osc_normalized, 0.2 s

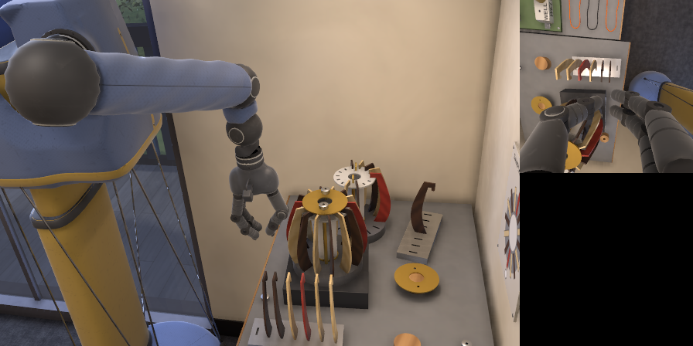R 553 -323 329, 5 2 -100, -100 5 -5, 12, tips 0 -18 177, 15 16 178, -15 16 178. Base. Camera 779 -1312 1071, -18 84 -51, 98 16 -10

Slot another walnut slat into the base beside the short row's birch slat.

[-0.061, -0.131, -0.259, 0.001, -0.011, 0.021, 0.85, 0.000, 0.000, 0.000, 0.000, 0.000, 0.000, 0.000, 0.000, 0.000, 0.000, 0.001, 0.002]
